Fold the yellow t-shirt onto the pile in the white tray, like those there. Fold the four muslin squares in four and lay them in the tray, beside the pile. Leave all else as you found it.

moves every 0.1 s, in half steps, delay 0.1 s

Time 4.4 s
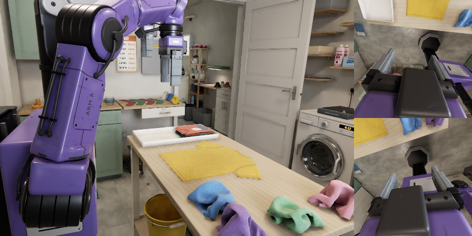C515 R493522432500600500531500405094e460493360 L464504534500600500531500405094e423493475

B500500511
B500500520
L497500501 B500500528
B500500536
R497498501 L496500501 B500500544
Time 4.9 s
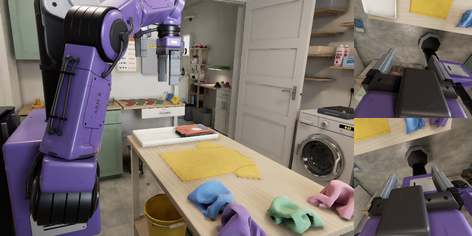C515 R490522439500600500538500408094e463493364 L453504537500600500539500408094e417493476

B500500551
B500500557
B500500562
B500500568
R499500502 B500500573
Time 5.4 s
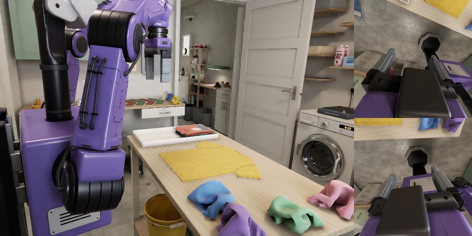C515 R480522453500600500555500417094e468493373 L425504543500600500555500417094e403493476

L497500501 B500500577
B500500579
B500500582
B500500584
L499498497 B500500585
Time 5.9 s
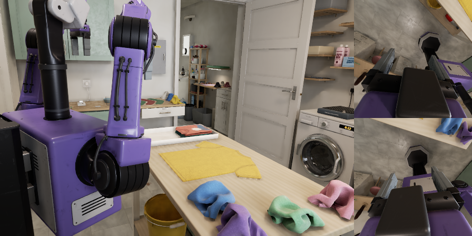C515 R459522472500600500579500439094e472493394 L378504540500600500579500439094e377493469

B500500585
B500500584
B500500583
B500500580
B500500577
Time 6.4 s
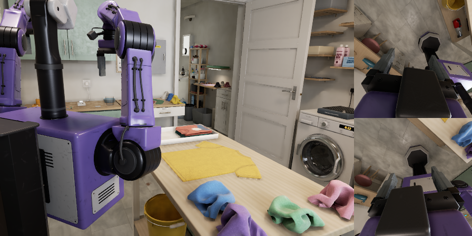C515 R433522483500600500594500466094e470493413 L335504523500600500594500466094e356493455

B500500573
B500500568
B500500563
L502500501 B500500557
R503500499 L504500501 B500500550
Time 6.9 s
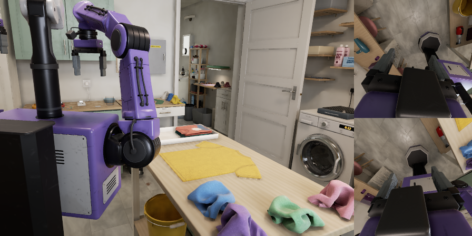C515 R411522486500600500599500490094e464493427 L307504500501600500599499490094e344493439

B500500543
B500500536
B500500528
B500500520
B500500512
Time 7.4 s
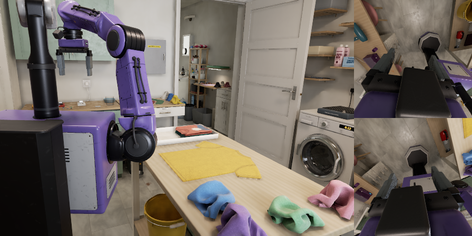C515 R400522485500600500600500502094e460493433 L295504487500600500600500502094e339493431

R504500501 L503498503 B501500505
B507500500
B517500499
L502502507 B529500499
B540500499
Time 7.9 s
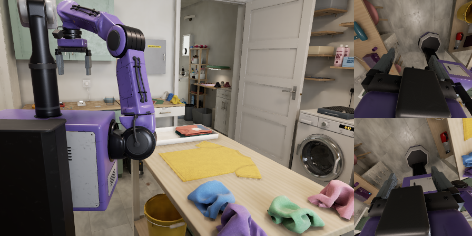C515 R400522491500600501600500503094e460493440 L294503491500600501600500503094e338493437

B549500499
B556500499
R499500502 B561500499
B565500499
B568500500
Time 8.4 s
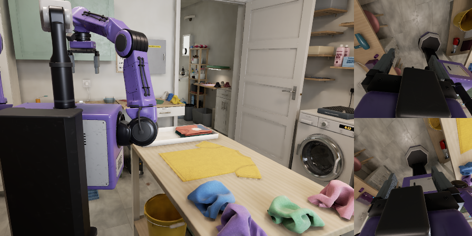C515 R399522522500600500600500503094e459493470 L294503523500600500600500503094e338493467

B568500500
B566500499
B562500499
B556500499
R502498494 B549500500
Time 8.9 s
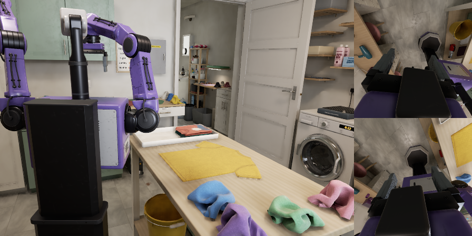C515 R398522557500600500600500502094e458493504 L293504558500600500600500503094e337493502

B540500500
B530500500
B519500500
B508500499
B501500496
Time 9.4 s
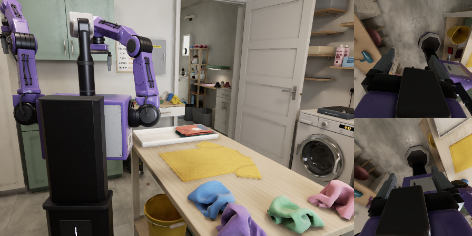C515 R398523571500600500600500502094e458493517 L293504573500600500600500503094e337493515

B499500488
B499500479
L502500505 B500500470
B500500462
B500500455
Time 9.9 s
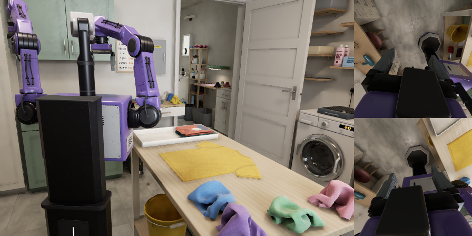C515 R406522571500600500600500494094e461493513 L301504581500600500600500494094e340493521

L503498499 B500500448
R503498497 L503498497 B500500441
B500500435
L503500503 B500500429
L503500503 B500500425
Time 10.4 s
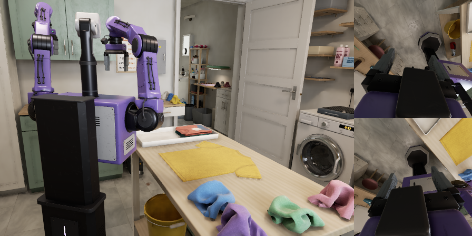C515 R426522569500600500596500472094e467493501 L326504603500600500596500472094e351493536

B500500421
B500500419
B500500417
R501500498 B500500416
B500500416
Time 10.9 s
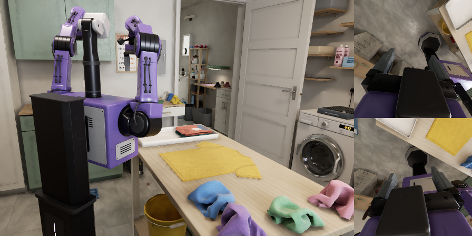C515 R451522560500600500583500444094e470493482 L366504622500600500583500445094e370493551

B500500417
B500500419
B500500421
B500500425
B500500429
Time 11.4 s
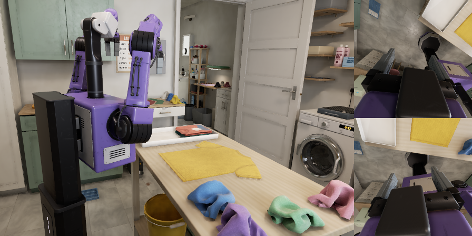C515 R471522545500600500565500424094e469493467 L405504628500600500565500424094e387493558

B500500435
B500500441
B500500447
B500500454
R497500501 L498500499 B500500462
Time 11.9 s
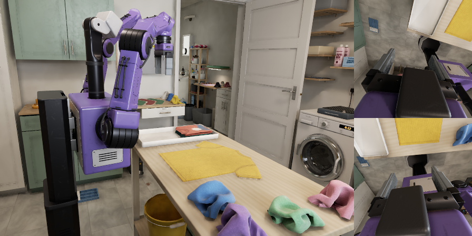C515 R484522529500600500545500411094e463493452 L441504624500600500546500411094e409493561

B500500471
L496500501 B500500479
B500500487
L495500502
hold
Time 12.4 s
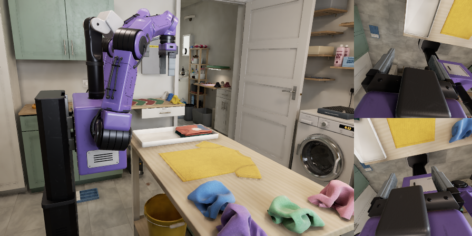C515 R487522523500600500539500408094e461493448 L450504622500600500539500408094e414493560

hold
hold
R500500500
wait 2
R509504492e514500490 L518508496
R520508484500500500495e529500478 L539516492500500500495
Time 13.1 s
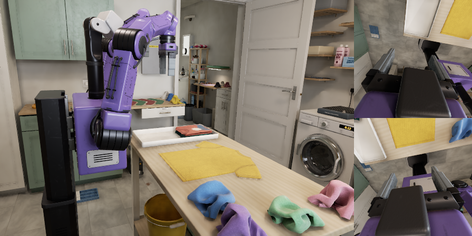C515 R487522524500600500539500408094e461493448 L450504622500600500539500408094e414493561

R536514470e549504462 L571532484
R550522460500500500493e563508452 L594544477500500500496
R556530454e575514443 L607554471
R559538452500500500497e581520441 L610562468500500500496
R556544454e583526442 L605568466
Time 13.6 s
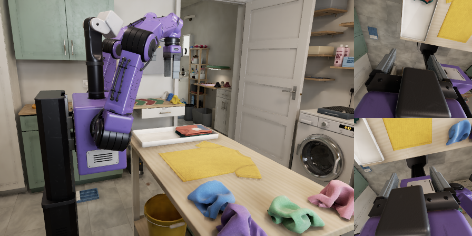C515 R495526517500600500539500408082e473495439 L465511618500600499539500408082e423495557

R554550455500500500496e575530443 L599574464500500500497
R553556457e561528447 L594580460
R550560458500498500497 L589584457501500498496
R545566461 L582590452
R541570461500500500496 L574594449501500498496
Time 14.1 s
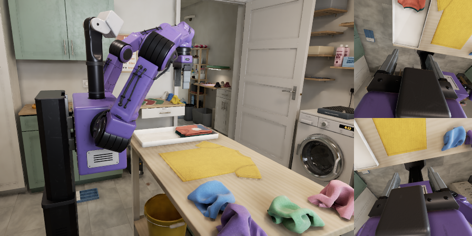C515 R506537508500600500540500408075e485500428 L485527611500600499540500408075e434498549

R533574465500500500500 L563598446
R530578468500500500496e536528457 L556600443500498500496e522514448
R523580470e534530461 L544604439e504504457
R517584474500500500496 L537606436500500500496e487494470
R514586477 L527608435e477488481
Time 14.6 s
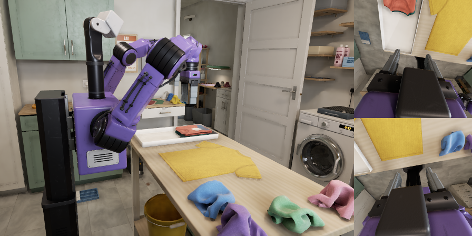C515 R512552501500600500540500408063e492506420 L497547599500600500540500409063e437500540

R509590480500500500496 L520608435501500498496e474486491
R509594480 L514610435e472486501
R508600482500498500496 L511612436500500500497e475486512
R508602482 L507612437e477486524
R508604484500500500497 L503614436500502500496e482490528
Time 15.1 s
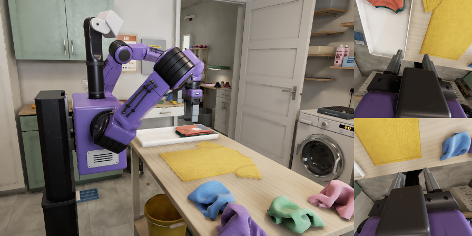C515 R515571497500600500540500408055e498512415 L500569586500600500541500409056e432498540

R506606487 L497614435e488494528
R506608487500500500497 L492612436501500498497e497500520
R506610489 L490612437e509504510
R504610489501500498496 L485612438500500500497e515506512
R503610491 L481614438e523510508
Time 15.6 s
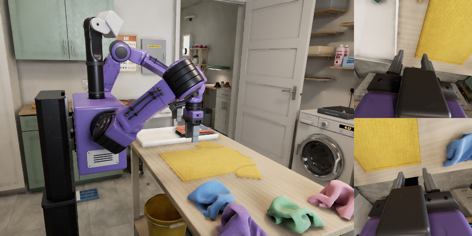C515 R516593495500600499540499408045e504519415 L500592574500600500540500409046e433498544

R503610492 L478612440500500500497e527514503
R502610494 L474612440e529516508
R502608494502500501496 L472610440
R501600496 L473600444498502499500
R499588497 L474588451498502499497
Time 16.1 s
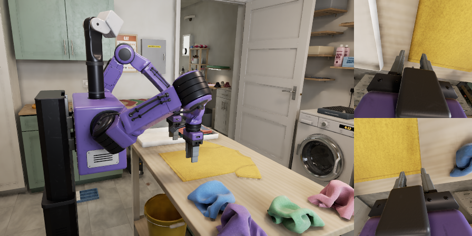C515 R517615493500600500540500408041e510527417 L495615562499600500540501409043e439501545

R499570497e520530515 L478568461e527518501
R498552499e515524512 L481552470e520514509
R500532500e510516508 L488532481e511508510
Re505508504 Le506504508
hold
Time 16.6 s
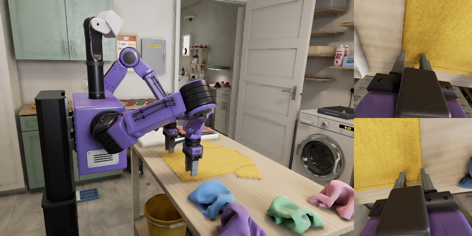C515 R517627493500600500540500408041e513531420 L491627555500600500540500408040e443504545

hold
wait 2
L500502500
R498502499
R498504499 L500504500
R500506500 L500506500
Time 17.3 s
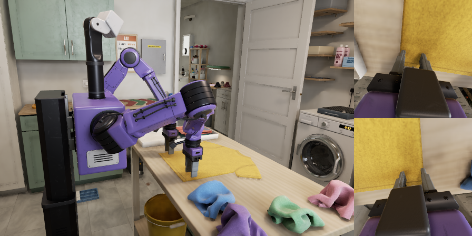C515 R517627493500600500540500408041e513531420 L491628555500600500540500408040e443504546

R500506500 L500506500
R500506500 L500506500
R500506500 L500506500
R500506500 L500506500
R500506500 L500506500
